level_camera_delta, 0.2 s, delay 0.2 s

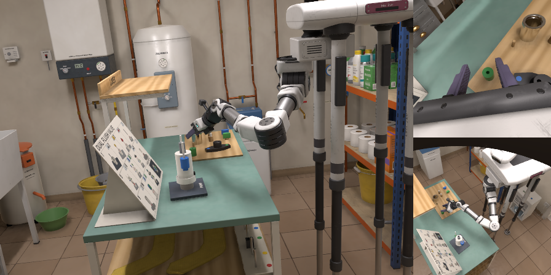R -106 459 1669, -60 59 53, 66 0 75, 50. Base. Camera 572, -3 28 96, 100 10 0

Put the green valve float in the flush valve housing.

R501521509500501500500 B500500500
